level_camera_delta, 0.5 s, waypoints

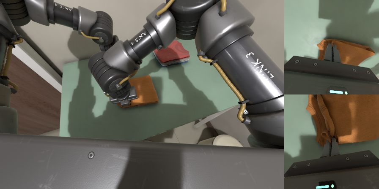R -76 487 254, 4 97 22, 98 -8 21, 5. L -110 487 388, 12 99 -11, 97 -9 21, 3. Base. Camera 527, 0 86 51, 100 0 0

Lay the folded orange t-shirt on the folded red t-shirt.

R509500502500503500495 L512499503500503500497 B500500523
